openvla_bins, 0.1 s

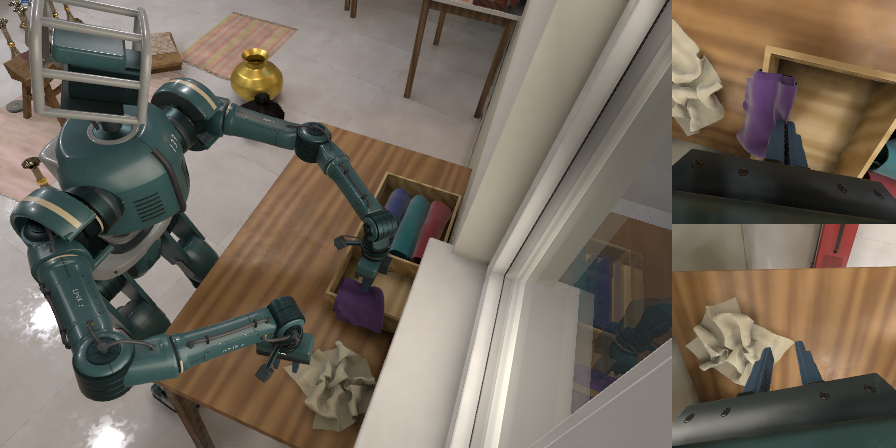R -109 308 1026, -7 65 76, -98 -18 7, 31. L 77 157 1198, -11 73 67, 38 -59 71, 3. Base. Camera 1102, 6 -65 -76

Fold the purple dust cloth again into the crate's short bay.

128 128 128 128 128 128 72 129 127 132 126 127 129 8 128 128 128
